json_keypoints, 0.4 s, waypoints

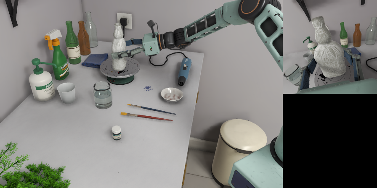R 799 138 141, 56 79 -24, 81 -58 0, 93. Camera -158 570 659, 70 -40 -58, -50 -87 0
{"arm": {"points": [731.2, 43.3, 170.1, 753.0, 170.7, 140.6, 844.7, 105.4, 141.2]}}

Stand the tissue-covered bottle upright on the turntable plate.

{"arm": {"points": [731.1, 43.4, 167.1, 743.1, 177.7, 137.5, 854.5, 98.4, 138.2]}}
